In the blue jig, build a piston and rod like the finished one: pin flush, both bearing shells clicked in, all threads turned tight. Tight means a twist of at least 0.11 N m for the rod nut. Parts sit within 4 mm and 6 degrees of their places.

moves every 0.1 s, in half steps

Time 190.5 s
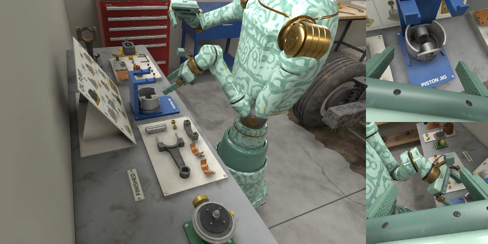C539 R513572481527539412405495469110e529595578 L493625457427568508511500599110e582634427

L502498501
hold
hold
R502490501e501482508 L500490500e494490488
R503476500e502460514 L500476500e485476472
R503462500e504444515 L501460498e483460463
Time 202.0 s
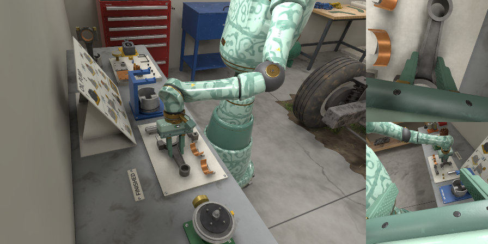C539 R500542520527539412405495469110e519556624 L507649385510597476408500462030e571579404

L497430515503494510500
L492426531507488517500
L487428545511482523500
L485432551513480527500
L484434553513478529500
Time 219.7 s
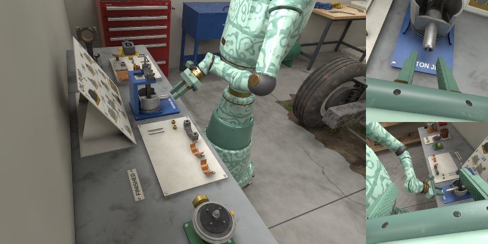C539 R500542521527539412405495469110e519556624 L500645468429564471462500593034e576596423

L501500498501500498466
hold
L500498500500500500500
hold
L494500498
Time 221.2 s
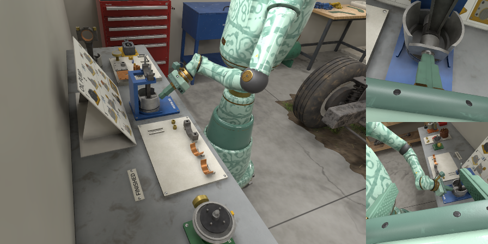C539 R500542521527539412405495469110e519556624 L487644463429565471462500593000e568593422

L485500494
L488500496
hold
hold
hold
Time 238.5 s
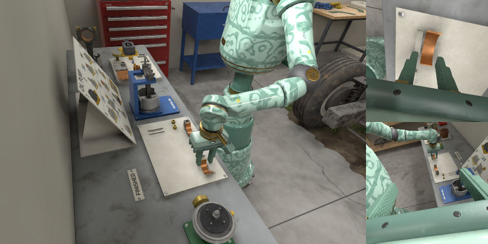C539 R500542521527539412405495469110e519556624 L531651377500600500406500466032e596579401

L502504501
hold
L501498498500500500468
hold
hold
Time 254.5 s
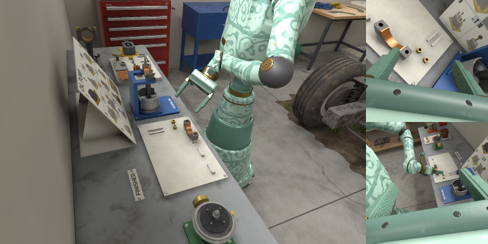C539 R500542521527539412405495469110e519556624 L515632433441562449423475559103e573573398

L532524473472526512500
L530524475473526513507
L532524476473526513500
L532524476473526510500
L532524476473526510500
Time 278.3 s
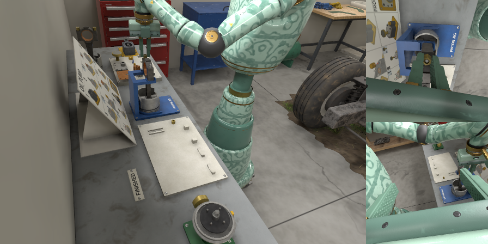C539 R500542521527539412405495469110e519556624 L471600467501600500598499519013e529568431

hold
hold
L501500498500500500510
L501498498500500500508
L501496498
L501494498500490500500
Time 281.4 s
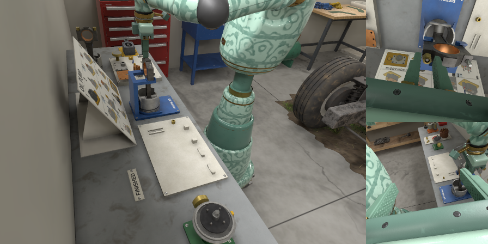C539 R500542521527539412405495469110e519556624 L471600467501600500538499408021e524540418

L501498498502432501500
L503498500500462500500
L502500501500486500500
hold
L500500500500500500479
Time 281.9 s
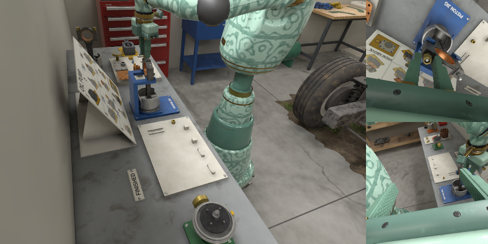C539 R500542521527539412405495469110e519556624 L471600467500600500566500425021e524539418

hold
hold
hold
L500500500500508500500
L500500500500548500500
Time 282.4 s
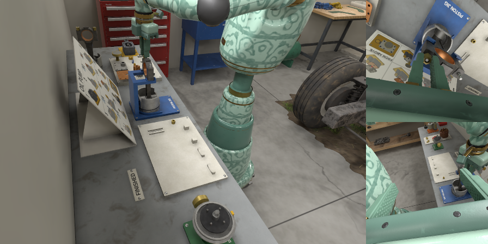C539 R500542521527539412405495469110e519556624 L471600467501600500565500424013e524539418

L502500501500588500500
L502500501500610500500
L502500501500614500500
L502500501498614499500
L502500501498612499500e503526507
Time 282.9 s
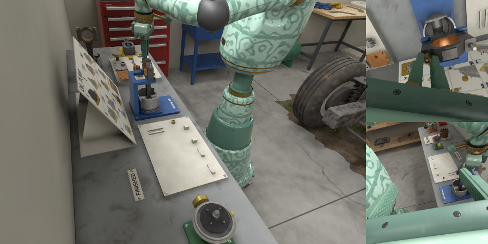C539 R500542521527539412405495469110e519556624 L471600467500600501487501401013e525543418

L502500501500614500500
L502500501500614500500
L502500501500614500500
L502500501500614500500
L503500500500614500500
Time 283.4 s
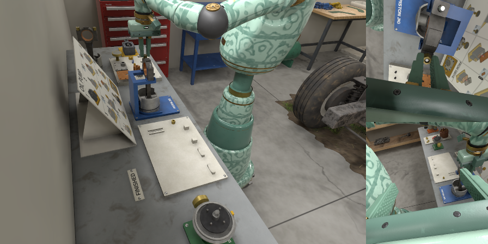C539 R500542521527539412405495469110e519556624 L471600467501600500404501471013e525549420

L503500500500614500500
L503500500500612500500e503526510
L503500500500612500500
L502500501500614500500
L502500501500616500500
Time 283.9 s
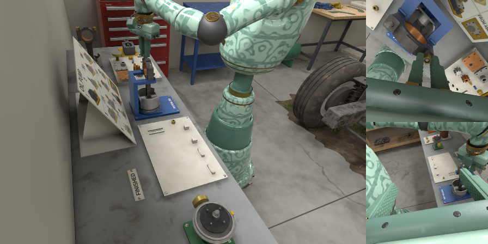C539 R500542521527539412405495469110e519556624 L471600467501600500426501568013e526555422

L503500500500614500500
L503500500500612500500e503524512
L503500500500612500500
L503502500500614500500
L503500500500616500500
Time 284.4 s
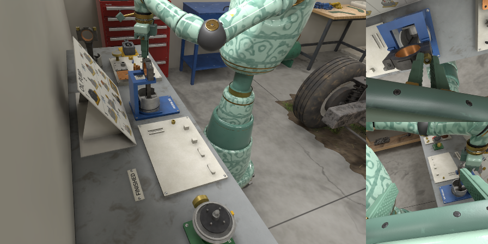C539 R500542521527539412405495469110e519556624 L471600467501600500512500599013e527560425

L503500500500612500500e504524518
L501502498500614500500
L503502500500610500500
L503502500500592500500
L503500500500570500510
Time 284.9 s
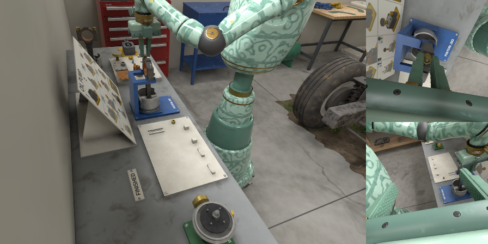C539 R500542521527539412405495469110e519556624 L471600467501600500593499536013e528566429

L501500498500538500508
L500498500500512500500
hold
hold
hold
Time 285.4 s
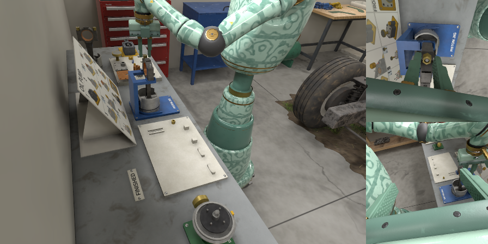C539 R500542521527539412405495469110e519556624 L471600467501600500598499520021e528566429

L503498500500500500500
hold
hold
hold
L500498500500454500500e498494496
L500498500500408500500
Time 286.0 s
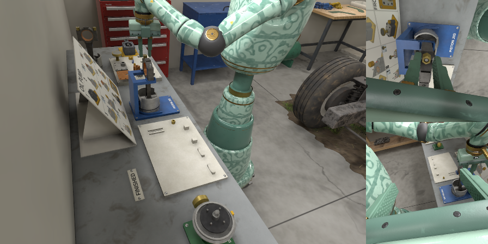C539 R500542521527539412405495469110e519556624 L471600467501600500597499522021e528566429

L500498500500388500500
L500498500500386500500
L501498498500384500500e496480485
L503500500500386500500
L502500501500386500500
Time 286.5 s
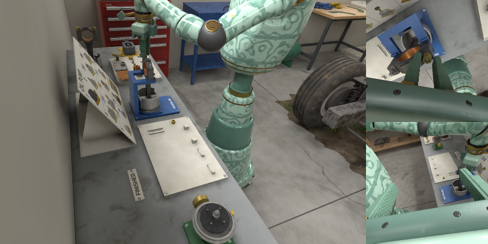C539 R500542521527539412405495469110e519556624 L471600467501600500521500598021e527560424

L500498500500386500500
L500498500500388500500
L500498500500388500500e499484492
L502500501500386500500
L502500501500388500500
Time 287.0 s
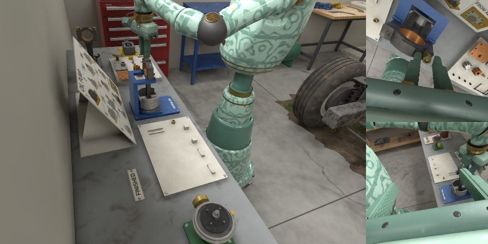C539 R500542521527539412405495469110e519556624 L471600467502600500427501568021e526554422

L502498501500386500500
L500498500500386500500
L500498500500386500500
L500498500500386500500
L502498501500386500500
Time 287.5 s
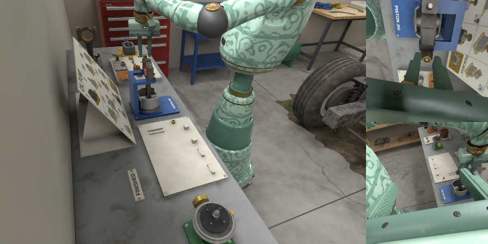C539 R500542521527539412405495469110e519556624 L471600467501600500405501470021e525548420

L502500501500388500500e499484494
L500498500500388500500
L500498500500386500500
L501498498500386500500
L501500498502386501500
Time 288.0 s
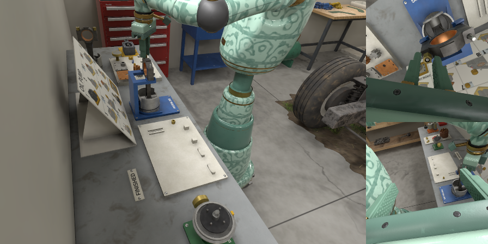C539 R500542521527539412405495469110e519556624 L471600467501600500477500403021e524543418

L502500501502388501500
L502498501500390500500
L500498500500408500500
L500500500500430500500
L500500500500460500500e500500500
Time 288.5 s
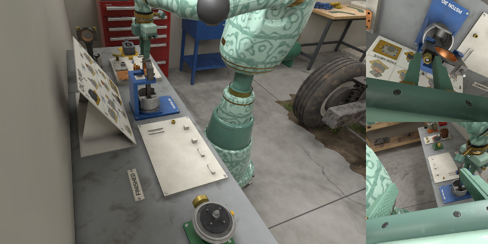C539 R500542521527539412405495469110e519556624 L471600467501600500561500421021e524538418

hold
hold
L502498501500500500479
hold
L503500500
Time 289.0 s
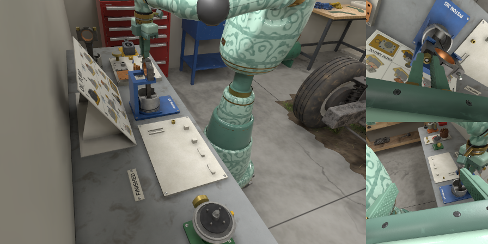C539 R500542521527539412405495469110e519556624 L471600467501600500566499425013e524538418

hold
L502500501500508500500
L502500501500546500500
L502500501500588500500
L502500501500610500500
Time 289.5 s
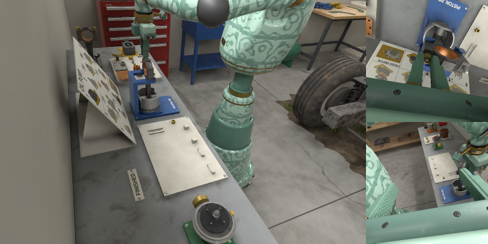C539 R500542521527539412405495469110e519556624 L471600467501600500538500408013e524540418

L503500500500614500500
L503500500500614500500
L503500500500614500500
L502500501500612500500
L501500498498614499500
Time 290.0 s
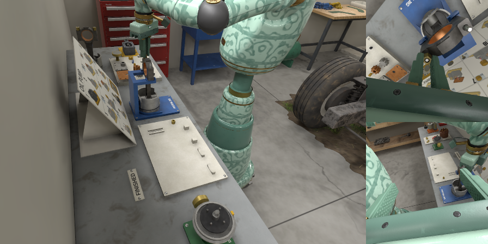C539 R500542521527539412405495469110e519556624 L471600467501600501448501414013e525545418

L501500498500614500500e505528506
L501500498500614500500
L503500500500614500500
L503502500499614502500
L500502500499614502500
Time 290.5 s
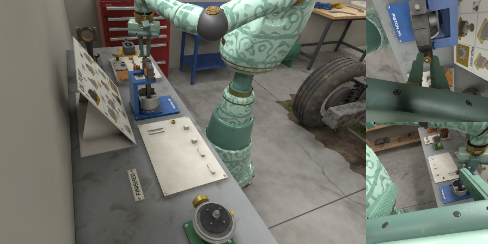C539 R500542521527539412405495469110e519556624 L471600467501600501400501502013e526551420

L501502498500614500500
L501502498500614500500
L501502498500614500500e501524513
L501502498500614500500
L501502498500614500500
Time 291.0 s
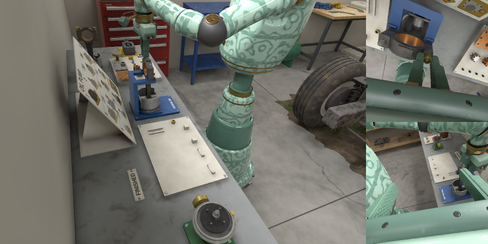C539 R500542521527539412405495469110e519556624 L471600467502600500461500592013e526556423

L501502498500614500500
L501502498500614500500e505526514
L501502498500614500500
L501502498500614500500
L501502498500614500500
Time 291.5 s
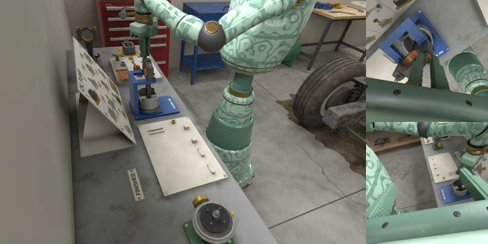C539 R500542521527539412405495469110e519556624 L471600467501600500559499581013e527562426

L501502498500610500500e504526518
L503502500500594500500
L502502501500572500510
L502500501500540500508
L501498498
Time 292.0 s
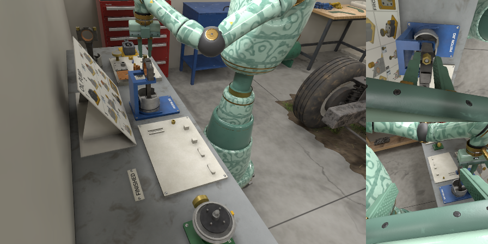C539 R500542521527539412405495469110e519556624 L471600467501600500598499520021e528566429

hold
L500498500
hold
hold
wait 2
L502498501500454500500
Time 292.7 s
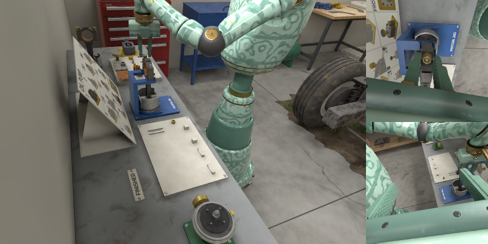C539 R500542521527539412405495469110e519556624 L471600467501600500597499523021e528566429

L502498501500408500500
L500498500500388500500e498480486
L501498498500386500500
L501498498499386502500
L502500501499388502500
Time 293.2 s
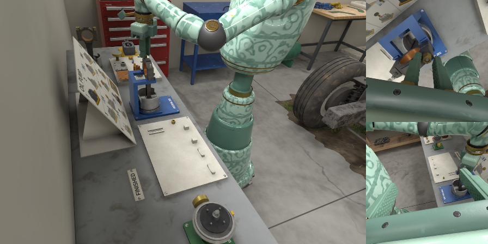C539 R500542521527539412405495469110e519556624 L471600467501600499531500595021e527560425

L500500500502388501500
L500498500502388501500
L502498501500386500500e495482494
L502498501500386500500
L500500500500388500500
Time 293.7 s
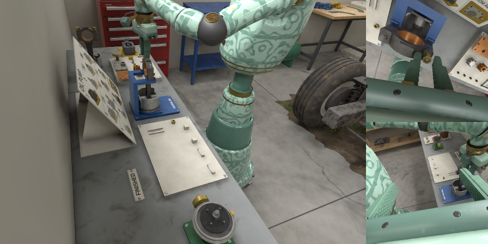C539 R500542521527539412405495469110e519556624 L471600467501600500434501575021e526555422

L500498500500388500500
L502498501500386500500
L503500500500386500500
L501500498500386500500
L500498500502388501500e499486494
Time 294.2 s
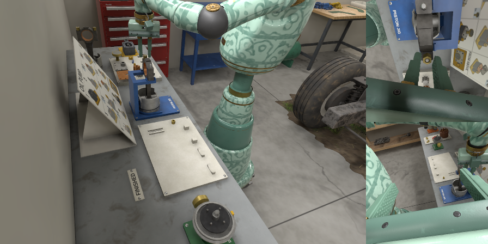C539 R500542521527539412405495469110e519556624 L471600467501600500402501481021e525549420

L500498500502386501500
L502500501500386500500
L500500500500386500500
L500498500500386500500
L501498498500386500500
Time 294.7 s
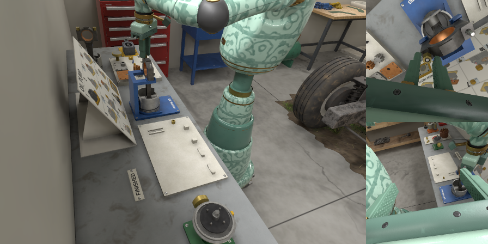C539 R500542521527539412405495469110e519556624 L471600467501600500467500406021e525544419

L503498500501386498500
L502500501503386500500
L500498500502390501500
L500500500500408500500
L500498500500430500479
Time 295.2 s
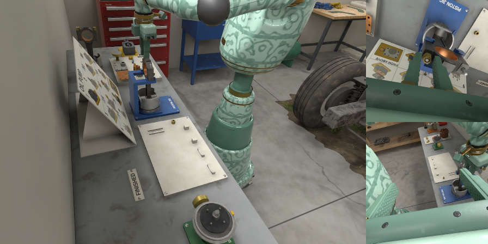C539 R500542521527539412405495469110e519556624 L471600467501600500557500418017e524539418

L502500501500460500500
L502500501500494500500
L502500501500544500500
L502500501500590500500
L502500501500610500500e503528502
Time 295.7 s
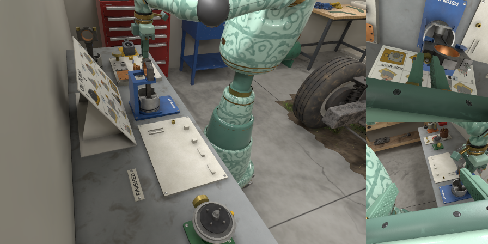C539 R500542521527539412405495469110e519556624 L471600467501600500529500404013e524539418

L502500501500614500500
L502500501500614500500
L503500500500614500500
L503500500500612500500
L503500500500614500500
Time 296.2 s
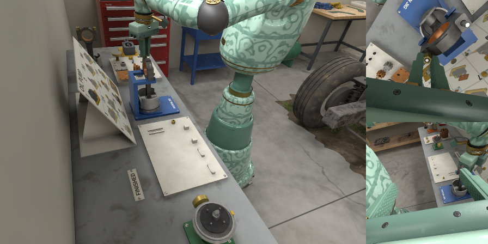C539 R500542521527539412405495469110e519556624 L471600467501600501432501427013e525545419

L503500500500614500500
L501500498500614500500
L501500498500612500500
L501500498500614500500e504526508
L501500498500614500500
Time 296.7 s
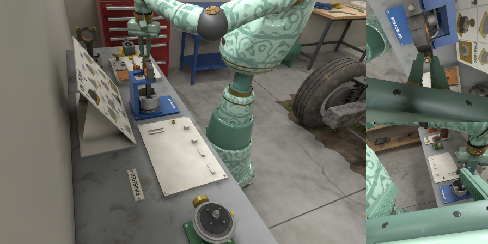C539 R500542521527539412405495469110e519556624 L471600467502600501403502522013e526551420

L501500498500614500500
L501500498499614502500
L501500498499614502500
L501500498500614500500
L500500500500614500500e503524512
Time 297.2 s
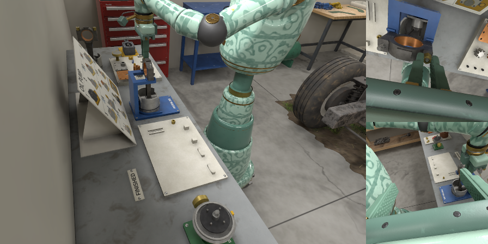C539 R500542521527539412405495469110e519556624 L471600467502600500470500595013e526556422

L500500500500614500500
L500500500500614500500
L500500500500614500500
L500500500500614500500e505526516
L500500500500612500500
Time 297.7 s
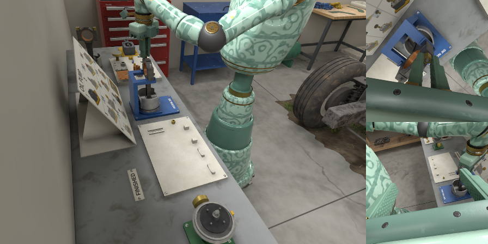C539 R500542521527539412405495469110e519556624 L471600467501600500567499574013e527561426

L502500501500610500500
L502498501500594500500
L502498501500570500510
L502498501500540500508
L502496501
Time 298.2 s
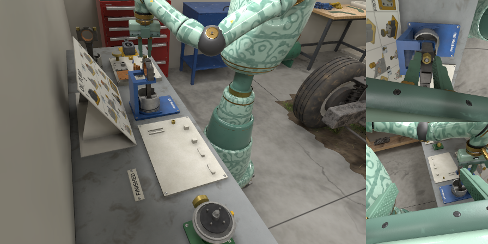C539 R500542521527539412405495469110e519556624 L471600467501600500598499519021e528565428

hold
hold
hold
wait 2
L500498500500456500500e500496497
L500498500500412500500
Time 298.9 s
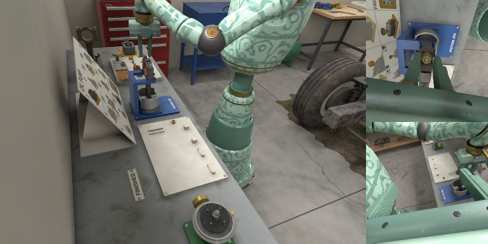C539 R500542521527539412405495469110e519556624 L471600467501600499595499531021e528565428

L500500500500394500500
L501500498502392501500
L503498500502392501500
L502498501500392500500e497482490
L500498500500390500500
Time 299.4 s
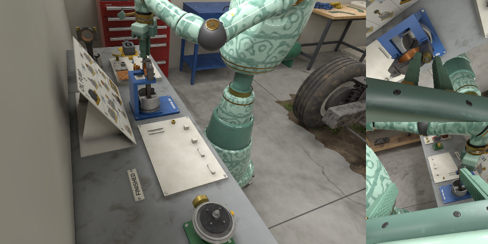C539 R500542521527539412405495469110e519556624 L471600467501600500537500593021e527559424

L500498500500390500500
L502500501500392500500
L502500501500392500500
L500498500500392500500
L500498500500392500500
